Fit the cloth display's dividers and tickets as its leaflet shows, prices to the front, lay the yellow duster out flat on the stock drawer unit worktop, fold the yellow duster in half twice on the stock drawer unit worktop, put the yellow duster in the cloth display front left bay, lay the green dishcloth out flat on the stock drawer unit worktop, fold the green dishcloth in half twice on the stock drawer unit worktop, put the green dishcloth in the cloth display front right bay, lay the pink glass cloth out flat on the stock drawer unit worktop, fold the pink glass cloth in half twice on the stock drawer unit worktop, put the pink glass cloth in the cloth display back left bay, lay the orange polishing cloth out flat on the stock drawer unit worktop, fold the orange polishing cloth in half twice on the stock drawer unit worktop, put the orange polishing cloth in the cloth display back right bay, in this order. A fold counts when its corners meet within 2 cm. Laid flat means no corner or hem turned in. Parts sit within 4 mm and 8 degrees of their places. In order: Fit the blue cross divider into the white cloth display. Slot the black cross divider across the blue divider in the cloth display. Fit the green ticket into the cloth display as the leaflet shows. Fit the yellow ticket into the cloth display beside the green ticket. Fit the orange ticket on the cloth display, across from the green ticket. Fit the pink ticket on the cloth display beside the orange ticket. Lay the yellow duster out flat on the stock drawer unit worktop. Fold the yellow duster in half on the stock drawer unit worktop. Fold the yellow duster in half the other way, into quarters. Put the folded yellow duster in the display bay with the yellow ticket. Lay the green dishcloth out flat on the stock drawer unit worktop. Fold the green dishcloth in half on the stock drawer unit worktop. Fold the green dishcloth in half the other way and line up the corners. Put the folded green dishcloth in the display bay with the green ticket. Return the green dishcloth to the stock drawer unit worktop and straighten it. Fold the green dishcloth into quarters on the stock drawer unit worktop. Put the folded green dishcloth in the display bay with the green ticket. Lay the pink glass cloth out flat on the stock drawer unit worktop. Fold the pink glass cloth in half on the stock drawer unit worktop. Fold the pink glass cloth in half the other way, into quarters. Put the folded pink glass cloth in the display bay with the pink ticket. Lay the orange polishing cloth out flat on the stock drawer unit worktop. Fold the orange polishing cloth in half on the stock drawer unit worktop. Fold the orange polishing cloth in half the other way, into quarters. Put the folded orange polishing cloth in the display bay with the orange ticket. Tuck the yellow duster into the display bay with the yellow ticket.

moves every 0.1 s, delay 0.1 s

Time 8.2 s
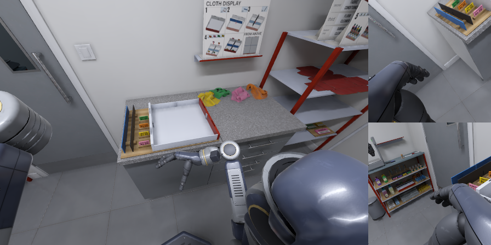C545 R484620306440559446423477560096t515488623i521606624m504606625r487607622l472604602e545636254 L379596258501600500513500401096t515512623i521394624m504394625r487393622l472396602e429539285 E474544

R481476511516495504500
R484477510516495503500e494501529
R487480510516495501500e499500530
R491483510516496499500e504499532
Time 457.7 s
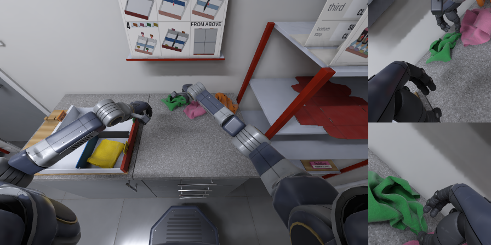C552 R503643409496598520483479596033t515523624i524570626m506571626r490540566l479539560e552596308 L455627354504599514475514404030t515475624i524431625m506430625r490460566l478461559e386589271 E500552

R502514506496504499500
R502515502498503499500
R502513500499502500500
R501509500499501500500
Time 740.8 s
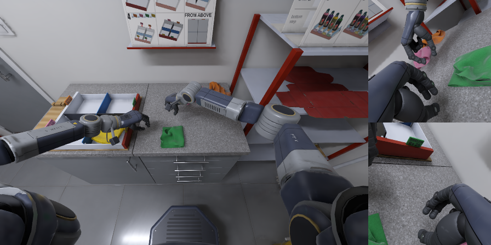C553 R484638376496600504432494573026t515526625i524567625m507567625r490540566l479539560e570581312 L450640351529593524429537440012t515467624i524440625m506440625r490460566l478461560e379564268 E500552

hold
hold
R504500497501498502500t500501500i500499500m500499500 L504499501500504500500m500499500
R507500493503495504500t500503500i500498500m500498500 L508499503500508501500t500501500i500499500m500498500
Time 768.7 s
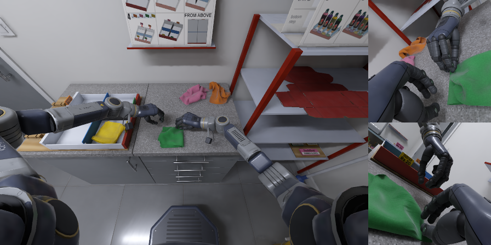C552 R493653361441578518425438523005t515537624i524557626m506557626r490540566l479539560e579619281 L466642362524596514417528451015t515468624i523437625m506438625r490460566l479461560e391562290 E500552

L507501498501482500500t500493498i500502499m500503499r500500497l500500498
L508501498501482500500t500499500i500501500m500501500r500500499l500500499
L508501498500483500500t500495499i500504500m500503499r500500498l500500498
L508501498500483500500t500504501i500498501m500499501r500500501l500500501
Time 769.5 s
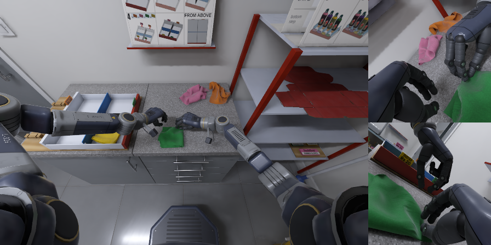C552 R493653361441578518425438523005t515537624i524557626m506557626r490540566l479539560e579619281 L471643361515595526454530416009t515464624i523440625m506441625r490460566l479461559e397555297 E500552

L508501498501483501500t500498500i500501500m500502500
L507501498501483501500t500501501m500500501
L507503498500483500500t500497500i500501500m500502499r500500499e519509515
L506509498500488500500t500501501m500499500r499500500e517512512
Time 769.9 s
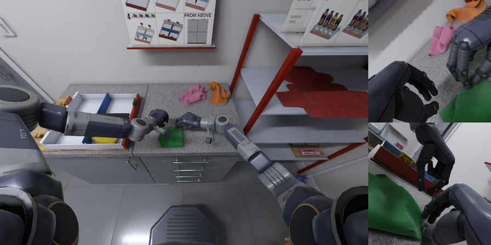C552 R493653361441578518425438523005t515537624i524557626m506557626r490540566l479539560e579619281 L474644361507595529478530407007t515464624i523441625m506442625r490460566l478461559e404558303 E500552

L505516498500493501500r500500501
Rt499490502 L503515498500496501500r500500501
L502510499t500501500
L501505499
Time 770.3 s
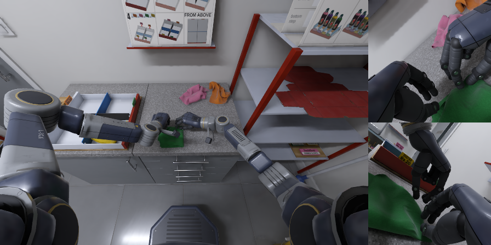C552 R493653361441578518425438523005t515537624i524557626m506557626r490540566l479539560e579619281 L475649360503595530488530405007t515464625i523442625m506442625r490460566l478461559e407563305 E500552

hold
L501500499
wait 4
L500500500
hold
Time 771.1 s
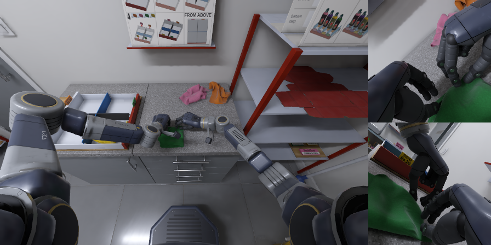C552 R493653361441578518425438523005t515537624i524557626m506557626r490540566l479539560e579619281 L476651360503595530488530405008t515465625i523442625m506441625r490460566l478461559e408565305 E500552

Rt498490502
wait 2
Rt498490501 L501501500
Rt499490501 L502503500
L503504499
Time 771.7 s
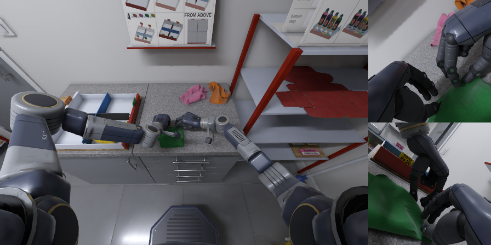C552 R493653361441578518425438523005t515537624i524557626m506557626r490540566l479539560e579619281 L476651360503595530488530405008t515465625i523442625m506441625r490460566l478461559e408566306 E500552

Rt499490502 L502504499
L500504499
L499503500
L499502500
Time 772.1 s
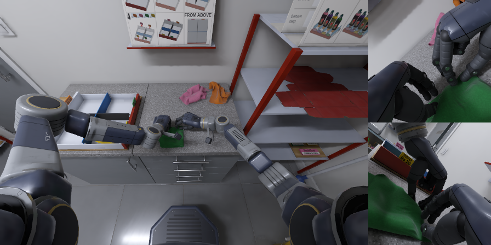C552 R493653361441578518425438523005t515537624i524557626m506557626r490540566l479539560e579619281 L477653360503595530487530405008t515464624i523442625m506441625r490460566l478461559e409567306 E500552

L497501501500502500500
Rt499491503 L495501503500503500500
L494501503500503500500
L494501502500504500500
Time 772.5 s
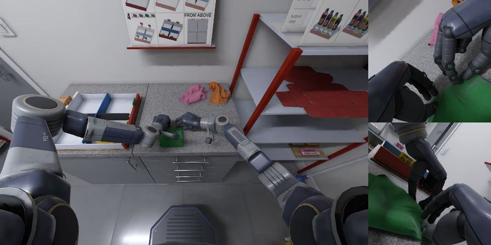C552 R493653361441578518425438523005t515537624i524557626m506557626r490540566l479539560e579619281 L475653361505595529484530406007t516464624i523442625m506441625r490460566l478461559e407567305 E500552

L493500502501504500500t498502500
R500504499 L493500503501504500500
L493500503500504500500
L493500502500504500500t497502500
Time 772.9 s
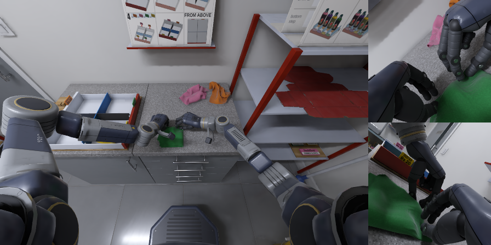C552 R493653361441578518425438523004t515538624i524557626m506557626r490540566l479539560e579619281 L472653362507595529478530407007t516464624i523442625m506441625r490460566l478461559e404566303 E500552

R500503499 L494500502500504500500t498502501
L495501502500504500500t498502501
L495500501500504500500
L496500500500503500500
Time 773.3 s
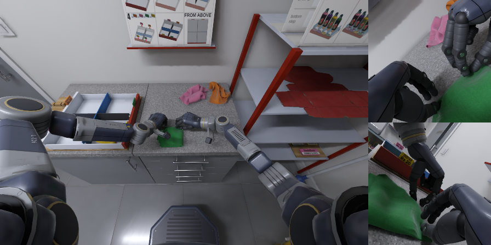C552 R493653361441578518425438523004t515538625i524557626m506557626r490540566l479539560e579619281 L470653363508595529473530409007t515464624i523442625m506441625r490460566l478461559e401565301 E500552

Rt499489502
Lt499502500
Rt499489501
hold
R500501499 L500497500
R500496499499500499500t499489502 L500492499500501500500
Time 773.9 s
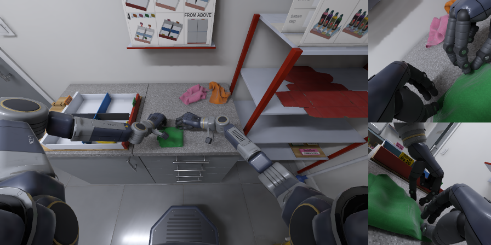C552 R493653361441578518425438523005t515537624i524557626m506557626r490540566l479539560e579619281 L470653363509595529472530409008t515465624i523442625m506441625r490460566l478461559e400564300 E500552

R500489499499500498500 L500485499500502500500t499502501
R500482499500500497500t500493502 L500478499501502499500t501500500
R501480497499501497500t500500501e504495504 L499477497501505499500t501499500i500499501e494479495
R502482493498502496500t501507499e515489502 L495481493501509500500
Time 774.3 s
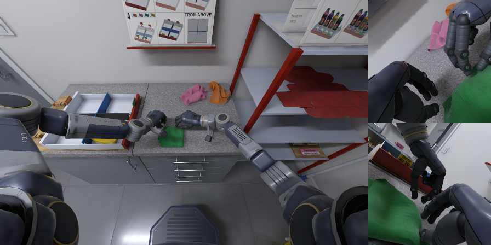C552 R493647360444581518423441524015t514527626i524557626m506557626r490540566l479539560e582617282 L470646363510595529469531410010t514466625i523442625m506441625r490460566l478461559e398557298 E500552

R503485490498504494500t501508499i500501500m500501500 L492486489501513499500i500499500m500499500
R504488488498505493500t501506499 L490489486501515499500
R503489486498505493500 L490491484501516499500t500501500i500499500m500498500
R504490486497505493500t500501499i500501500 L490491485502517499500m500499500
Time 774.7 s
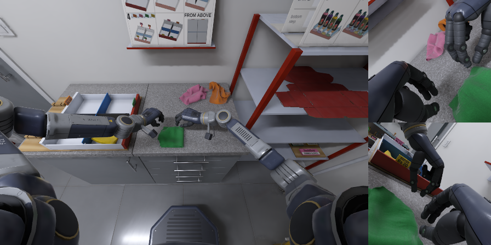C552 R495642357452586518420449531008t515535625i524557626m507558626r490540566l479539560e591611282 L466641358516595528452532418010t515466625i523441625m506441625r490460566l478461559e389555288 E500552

R504492486497505494500 L490493484501517499500t500502500i500498500m500499500
R502495484497505494500 L491496483500517499500
R501497483497505494500e513486504 L493498483500517500500m500499500
R502498483497506494500e510488503 L495499483500517500500
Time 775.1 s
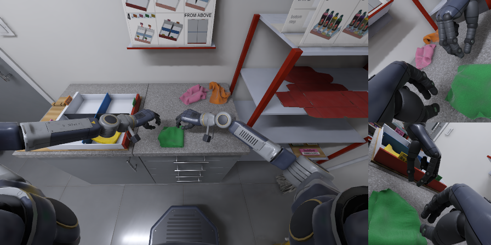C552 R496639350463591518418458539008t515536624i524558626m507558626r490540566l479539560e598605283 L462638351524594524433534434013t515467625i523439625m506439625r490460566l478461559e382560277 E500552

R502499485497505495500e506493501 L496499485500515500500
R501499488497504496500 L497499488500511499500
R501499492 L498499492500507499500
hold
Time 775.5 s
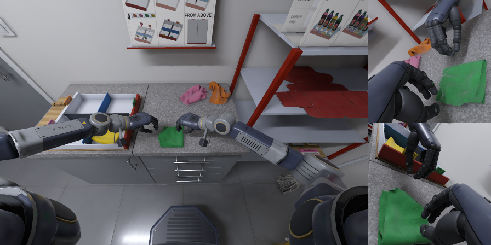C552 R497639345470594516418466546008t515536624i524558626m507558626r490540566l479539560e599604283 L461638345529594519422535449014t515468625i523439625m506439625r490460566l478461559e380564272 E500552

hold
hold
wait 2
L501500498
hold
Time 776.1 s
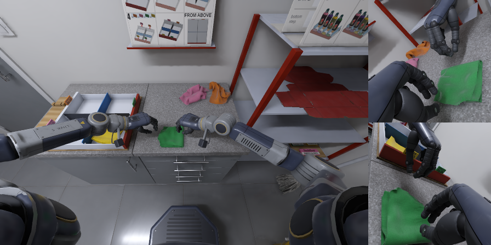C552 R497639344470594516418466546008t515536624i524558626m507558626r490540566l479539560e599604283 L461638345529594518421535450014t515468625i523439625m506439625r490460566l478461559e380564272 E500552

hold
hold
R497500497500503499500 L502500503500504500500
R493500496500507499500 L504500507500507499500t501498500
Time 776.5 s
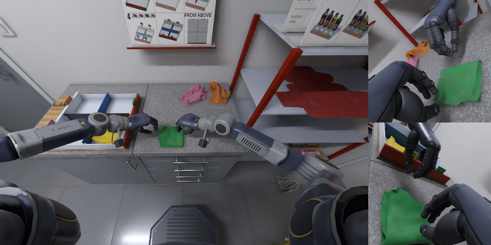C552 R497639344471594517419467547008t515536624i524558626m507558626r490540566l479539560e599604283 L461638346530594518420535451014t515468625i523439625m506439625r490460566l478461559e380564273 E500552

R488500495500510500500 L506501510501511497500t500499500i500501500m500501500
R486499495500512500500 L507502512502514496500t500499500i500501500
R485499494500513499500 L507503513502514496500t500494498i500502499m500503499r500500499
R485499494500514499500 L507503513502514496500t500498500i500502500m500503500
